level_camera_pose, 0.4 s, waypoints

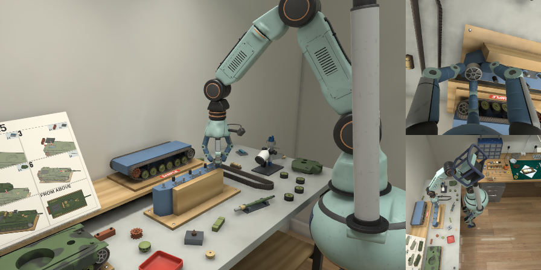R 50 413 1086, 1 100 0, -87 0 -50, 33, tips 0 -25 146, 22 12 145, -20 11 145. Base. Camera 530, 0 28 96, 100 0 0
R513603521501600500413500450033t500500500i500500500m500500500 B500500500

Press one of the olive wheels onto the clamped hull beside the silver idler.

R512600522501600500413500450041t500497501i503502502m495503501
